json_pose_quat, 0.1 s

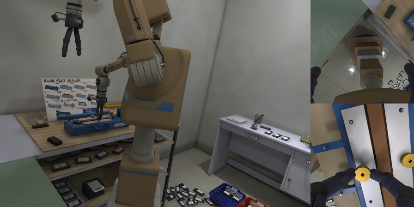R 321 -371 105, 3 0 -100, 51 -86 1, 18, tips 0 -17 145, 0 17 146. L 341 59 524, 0 0 -100, 0 -100 0, 126, tips 0 75 146, 0 -74 147. Base. Camera -15 945 600, -1 -97 -25, -99 -3 15
{"right": {"position": [0.321, -0.371, 0.105], "rotation": [0.002, 0.965, 0.263, 0.013], "gripper": 0.018, "thumb": [0.000, -0.017, 0.145], "index": [0.000, 0.017, 0.146]}, "left": {"position": [0.341, 0.059, 0.524], "rotation": [0.001, -1.000, 0.000, 0.001], "gripper": 0.126, "thumb": [0.000, 0.075, 0.146], "index": [0.000, -0.074, 0.147]}, "base": [0.000, 0.000, 0.000]}

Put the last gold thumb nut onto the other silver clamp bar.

{"right": {"position": [0.320, -0.372, 0.099], "gripper": 0.003, "thumb": [0.000, -0.006, 0.141], "index": [0.000, 0.000, 0.138]}, "left": {"position": [0.341, 0.058, 0.524]}}
